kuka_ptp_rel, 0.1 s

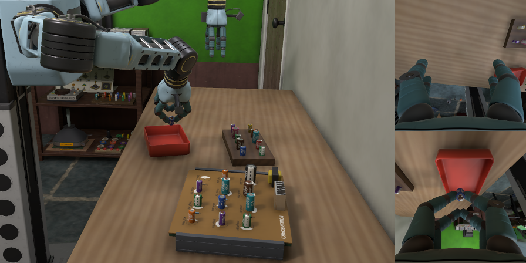R joints 100 70 -110 121 -64 58 33, 385 -146 111, -8 56 -83, -99 -14 0, 8, tips 19 -12 130, 19 12 130, -19 5 127, -19 -5 127. L joints 108 34 -96 77 -77 97 -46, 543 178 232, 0 0 -100, 0 -100 0, 112, tips 19 66 131, 19 -66 131, -19 -66 131, -19 66 131. Torso joints 631. Base. Camera 359 -1288 480, 8 93 -35, 100 -8 2

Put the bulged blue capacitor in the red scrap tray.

R: PTP_REL {A1 -0.18, A2 -0.06, A3 -0.03, A4 -0.04, A5 -0.11, A6 -0.14, A7 -0.04}
R: GRIP(0.0)
